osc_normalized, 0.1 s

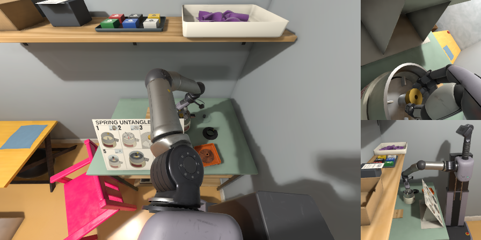R 85 -575 116, -1 0 -100, 96 28 -1, 21, tips 11 22 104, 20 56 105, 6 56 104, -8 34 52. Base. Head -86 52. Camera 54 -79 694, 5 -62 -79, -100 -7 0

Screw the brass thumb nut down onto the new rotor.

[-0.004, 0.000, 0.000, 0.007, -0.001, -0.335, 0.83, 0.000, 0.000, 0.000, 0.000, 0.000, 0.000, 0.000, 0.000, 0.000, 0.000, 0.000, 0.000, 0.000, 0.000, 0.000, 0.000, 0.000]
